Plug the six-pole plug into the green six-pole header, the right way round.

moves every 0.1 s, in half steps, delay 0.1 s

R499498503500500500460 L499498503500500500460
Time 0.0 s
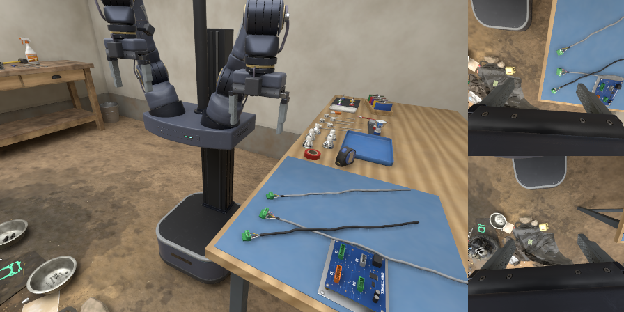C528 R428537419500600500590500456110e406459492 L516551381500600500590500456110e527462453

R506504499497500495460 L501502502501496502460
R518512492494500490460 L502508499504488502460
R532520484490500483500 L502514496508482502500
R544526476488500475460 L504518495511476503500
R549528473485502470460 L506522494512470505460
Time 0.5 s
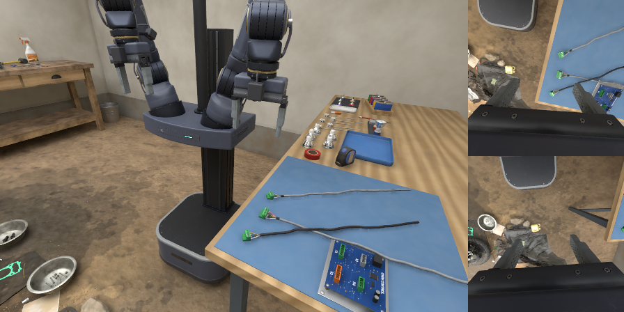C528 R434541416510599495589489456076e405460491 L516553380498600505594504465090e527462449

R554530473484502468466 L506524494515468505461
R556532469482502469500 L506524494515468505500
R556532469482502469500 L506524494515468505500
R556530472482500466500 L505524493513468506500
R554530470482500466500 L505524493512468505500
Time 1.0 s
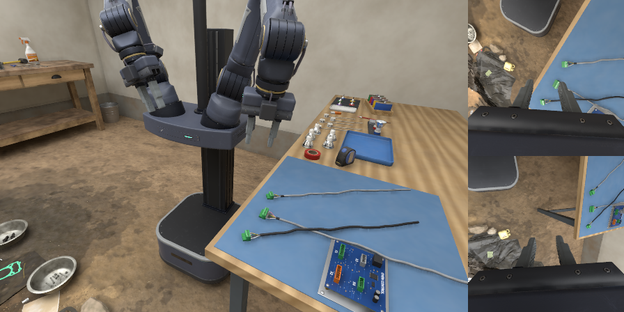C528 R447549408535592481582460458035e402462486 L518559378491598516599511493044e526466439

R555530468482500466500 L505524493514468504500
R554530470481502467500 L505524493515468505500
R553528471481502467500 L505524493515468505500
R553528471484500468500 L505524493515468505500
R554528470482500466500 L504524491513468506500
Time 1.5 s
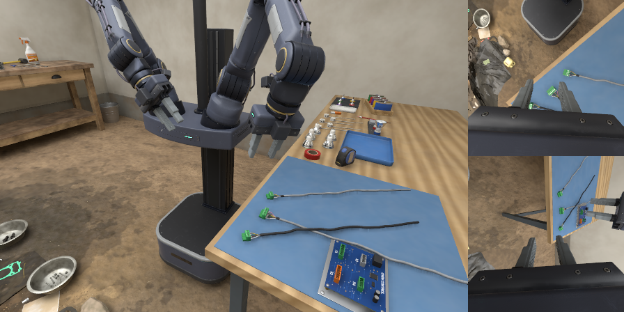C528 R464558398562571466563429468035e394469473 L520567375479594525595514528044e526471428

R554528470482502466500 L504524491513468506500
R553526471481502467500 L504524491514466504500
R551524472481500467500 L504526491514466504500
R550522471481502464500 L504526491515468505500
R552522470481502464500 L506526490513468506500
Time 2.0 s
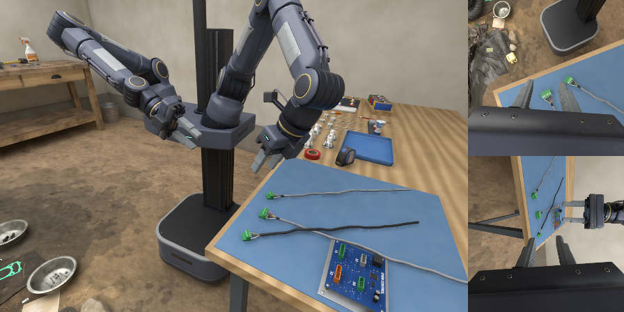C528 R479567390579543457539410480035e372502451 L521575371466589529580512558044e527478420

R550522471481502467500 L506528490513468506500
R550524471481502467500 L506530490515468505500
R545522474484502468500 L505530488515468505500
R538520478486500471500 L505534488513468506500
R528514484488500479500 L506540490512470505500
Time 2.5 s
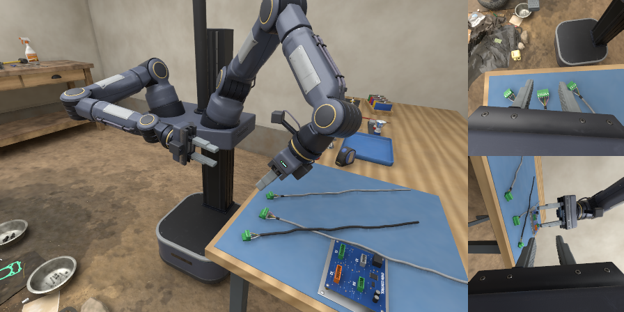C528 R492573382587511452510401495035e370556444 L522583367452583528558506581044e530487412

R520512491492502486500 L505546488511474503500
R511508496495502491500 L504544491508480502500
R504502500 L505536493505486501500
R499498503499500498500 L502522496503492501500
L500510500500496500500
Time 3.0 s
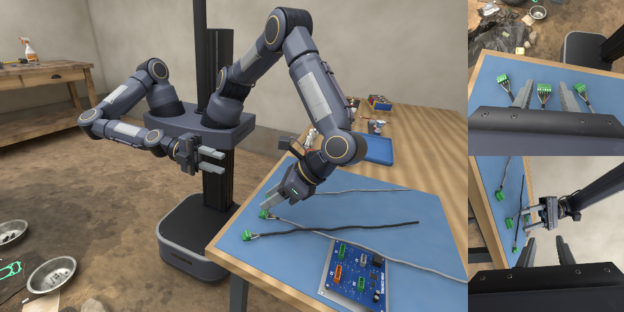C528 R496576379587500451500400500035e377575447 L524594364445579525542500591044e533497405

R499498503
hold
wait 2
L499496503
R499496505 L499494505
hold
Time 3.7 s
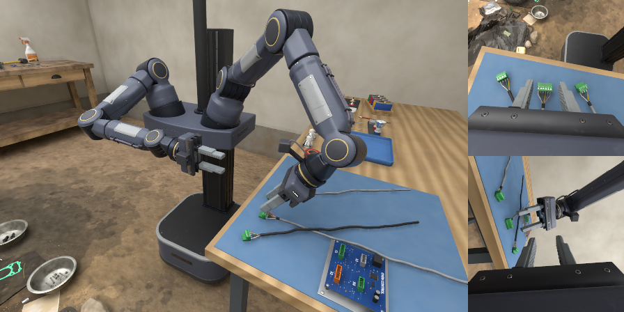C528 R496576379587500451500400500035e377576447 L524596364444579525540500592044e533498405

hold
hold
hold
L498506501
L497512499
L499520498499500503500
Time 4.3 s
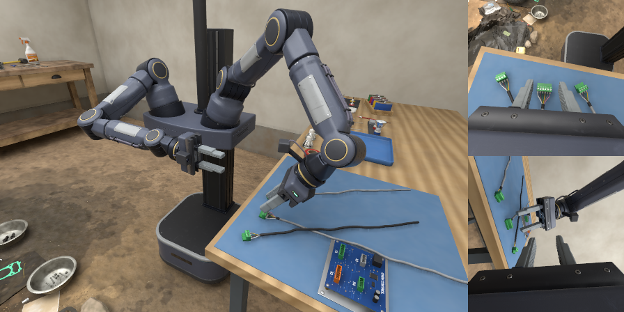C528 R496575379587500451500400500035e377576447 L524596364444579525540500592044e533498405

L500524500
L499524503
L498518501
L498514501
L499510503
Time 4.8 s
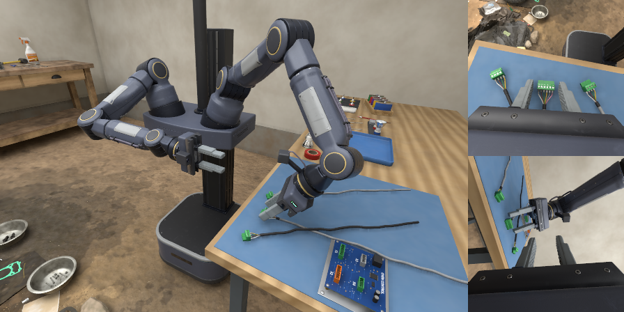C528 R496575379587500451500400500035e377576447 L524602364443579525540500592044e534502402

L499504503
hold
L499498503500500500460
L499498503500500500460
L499498503500500500460
hold
L499498503500500500460
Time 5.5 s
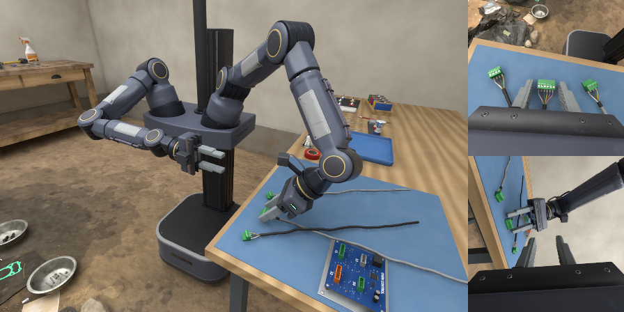C528 R496575379587500451500400500035e377576447 L524604364443579525540500592040e534504402

hold
hold
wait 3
R511498496 L499482503
R527498487 L498464501
R542498480 L500446500500502500500
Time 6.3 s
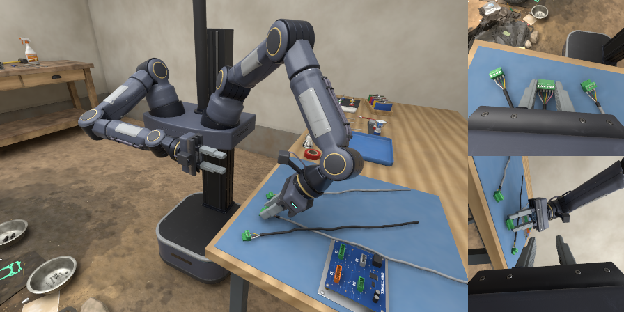C528 R498575378587500451500400500035e378576447 L524601364443579525540500592030e534503402

R551500472 L501434502
R558500468 L504426500500506500500
R557498471500500500500 L508428498500510500500
R551498472 L509436495500510500500
R544498476 L507446496502510499500
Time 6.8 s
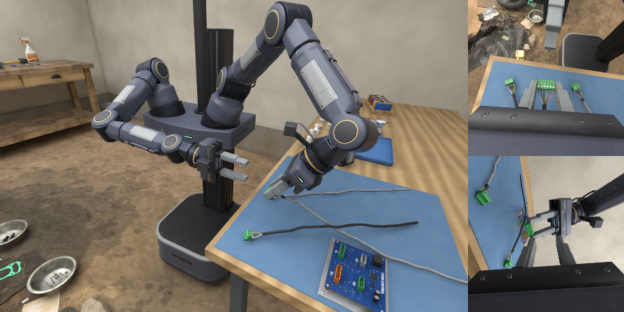C528 R511576371587500451500400500035e393574440 L525585363444579527544500590030e533494407

R532498484 L505458497502508499500
R522498490 L503468498500506500500
R510498497 L503484501
hold
R499498503 L499498503
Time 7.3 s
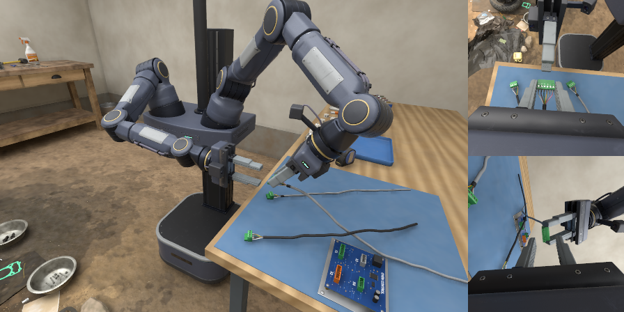C528 R520576366587500451500400500035e403573438 L527576362446579531550500587030e532492408

hold
hold
hold
R506498499
R516498495
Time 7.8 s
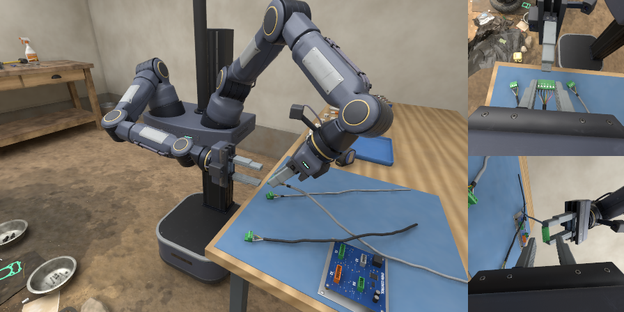C528 R520576366587500451500400500035e403573438 L527576362446579531550500587030e532492408

R523498491501500497500e531490493
R527498487
R525496488
R523498491
R519498493
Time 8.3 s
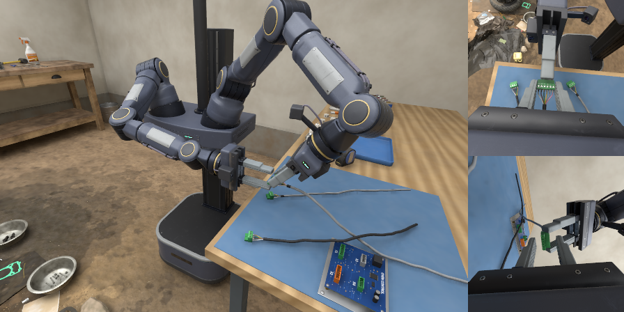C528 R526576363587499451499400500035e411570436 L527576362446579531550500587030e532492408

R513498495
hold
hold
R499496503500500500466
hold
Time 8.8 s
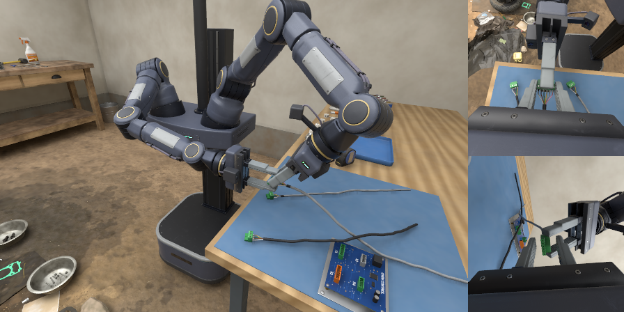C528 R529576361587499451499400500035e415569436 L527576362446579531550500587030e532492408

hold
hold
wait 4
L499498503500500500528
hold
hold
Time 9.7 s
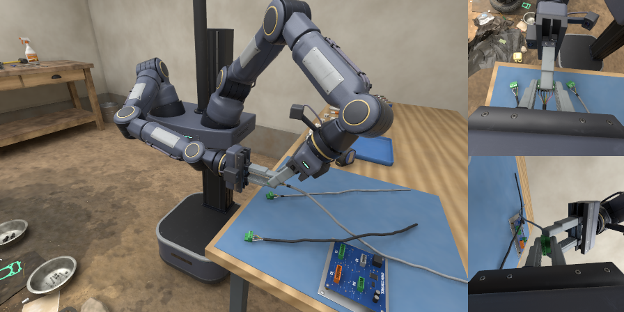C528 R529576361587500451499400499014e415569436 L527575362446578531550500587030e532492408

hold
R498498504
hold
hold
hold
R499498503519500489500
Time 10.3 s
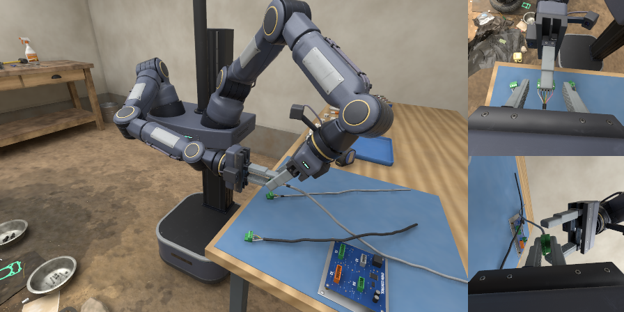C528 R529576361587499451499400499014e415569436 L527576362446578531550500587058e532492408

R499498503555500468500 L499498503501500502500
R499498503579500453500 L499500503502500503500
R499498503587498451500 L501500502503500505500
R499496503589498450500 L501498502502498508500
R499496503587500451500 L499498503502498508500
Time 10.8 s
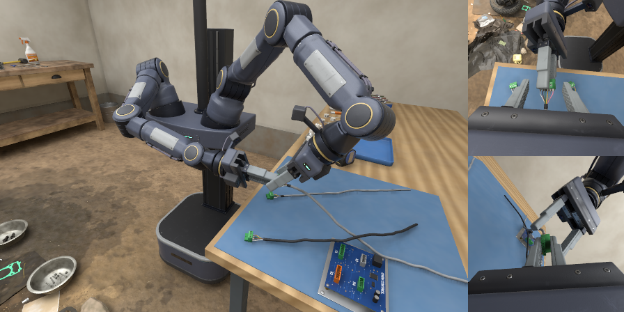C528 R529576361587499451474414456014e414566435 L527576362445577532550499587058e533494407

R500498504588500448500 L499500503504500507500
R499498503588500448500 L501500502504500507500
R499498503591500449500 L501500502504500507500
R499496503589498450500 L501500502504500507500
R499496503586498449500 L501500502504500507500
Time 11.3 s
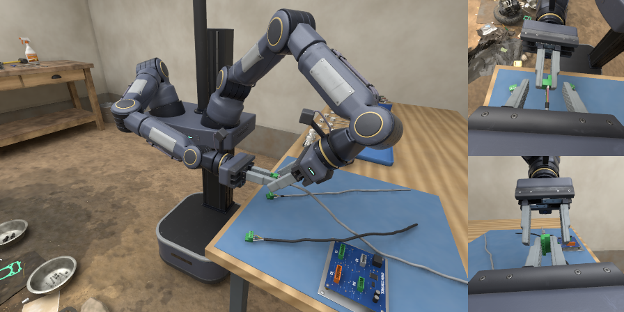C528 R529576361587499451451504413014e414561434 L527576361439571535549500587058e535498405

R498498504589500450500 L501500502504500507500
R498498504591500449500 L501498502503500505500
R500498504591500449500 L499498503503500505500
R499496503589500450500 L499500503503498505500
R499498503589498450500
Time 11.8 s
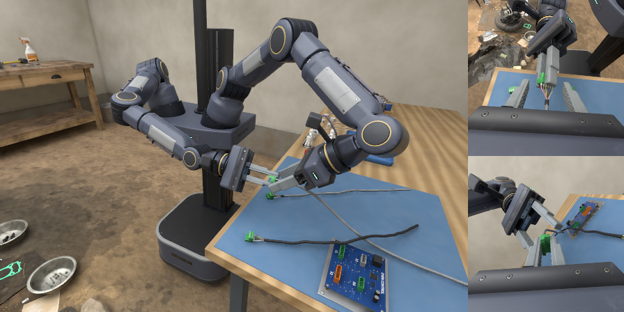C528 R529576361587499451475585454014e415555432 L528576361435566537549499587058e536503403

R499498503567498461500 L499498503501500502500
R499496503531500482500
hold
hold
R499498505500500500500
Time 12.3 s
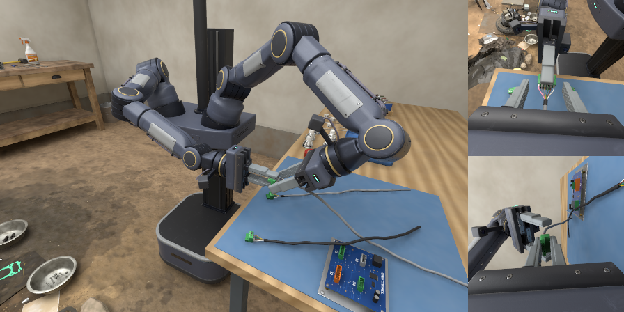C528 R529576361587499451501600500014e416552432 L528577361434564538549499587058e537504403

hold
hold
R499498503
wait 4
L499498503498500501500
L500498504498500501460
L500498504498500501460
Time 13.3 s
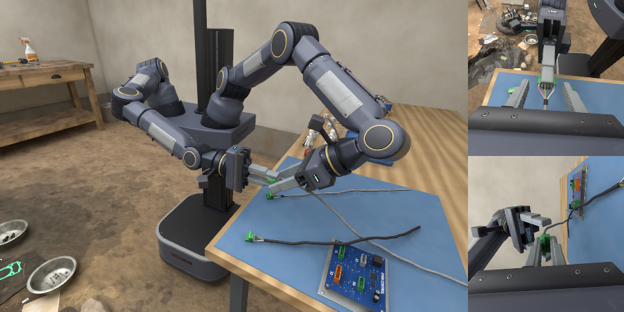C528 R529576361587500451500600500014e416552432 L528577361433564538549500587058e537504403

L499498503497500499460
hold
hold
L498498504500500500460
L498498504500500500468
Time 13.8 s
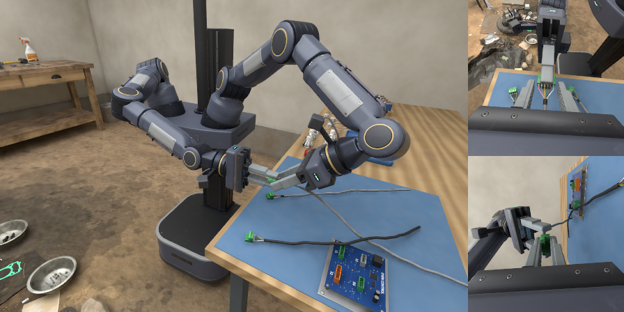C528 R529576361587500451500600500014e416552432 L528577361433565537549501587040e537503403

hold
hold
hold
R499498503499500498520
hold
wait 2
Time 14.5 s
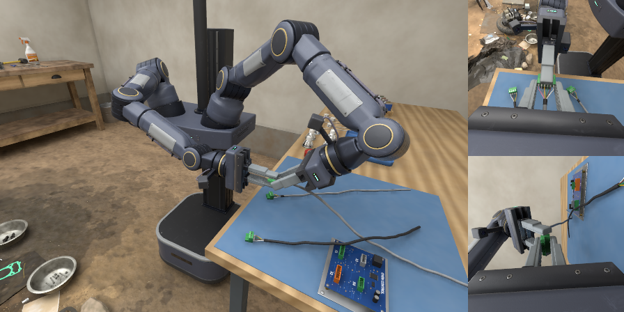C528 R529576361587499451501600500015e416552432 L528577361434565537549501587030e537503403

hold
hold
R491498508
R477498516
R457498525 L499496503
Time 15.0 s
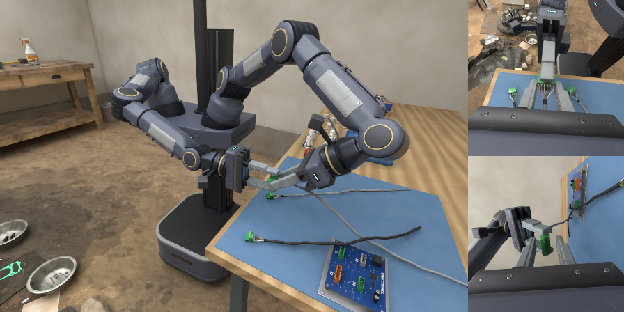C528 R529576361587499451501600500034e415552432 L528577361433565537549501587030e537503403

R440496535500500500500
R427496545e409510511 L502496503499498498500
R419498552e406484513 L506496506498492492500
R411500554e408476517 L510494508494486485500
R410500555e404480526 L514492508491482480500
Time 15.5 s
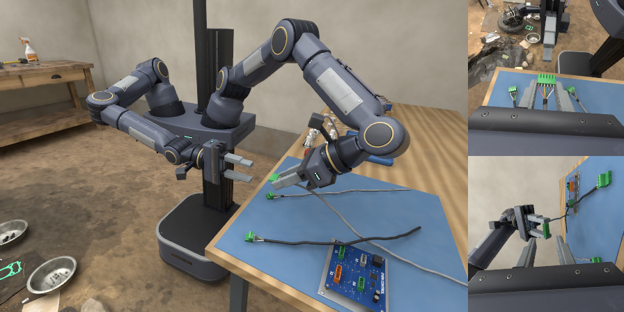C528 R512576371587499451501600500034e393556434 L529577361434567535546500589030e537501404

R416498551e413486530 L518492503489480477500
R429500544e428494531 L522494499488482472500
R444498535 L527496495488484468500
R460500526 L530498492490484467500
R477498516 L531498489490486467500
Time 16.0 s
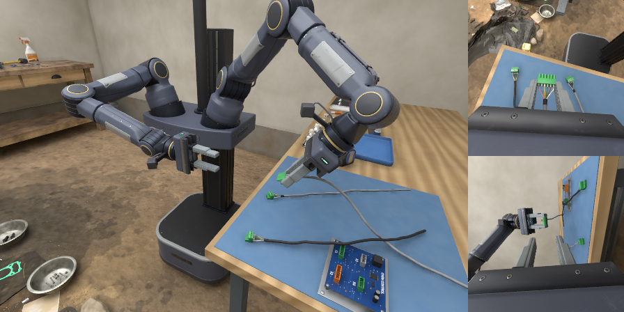C528 R491576383587499451501600500034e371553442 L534575361447583517531500595030e534488412

R491498508 L533500485491488466500
L537500480491488466500
L538502478493490465500
L539504475492494463500
L538506473492498463500
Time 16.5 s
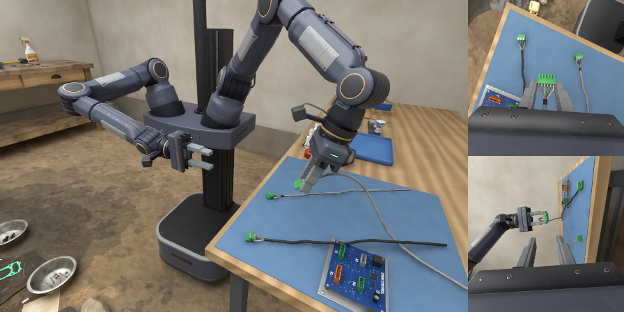C528 R488576384587499451501600500034e369552444 L543576357472596506520500598030e528482415

L538508471492500463500
L536510467492502463500
L534512466492504463500
L534514466492508463500
L530514468491510466500
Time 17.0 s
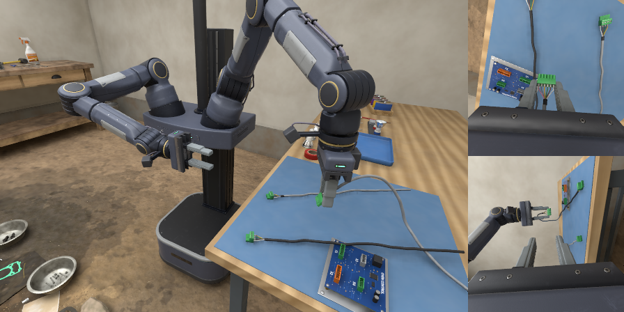C528 R488576384587499451501600500034e369552444 L554579347510599498520500598030e520483411

L526516469491512466500
L522516471490514467500
L517518474490516467500
L514520476488516468500
L510520478489518469500
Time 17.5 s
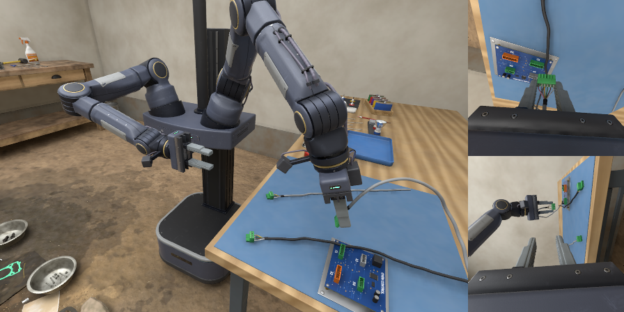C528 R488576384587499451501600500034e369552444 L562585338540591486532500595030e510488405

L507520480489520474500
L503522485490518478500
L500520488494516485500
L499516491495514491500
L501510497497510495500
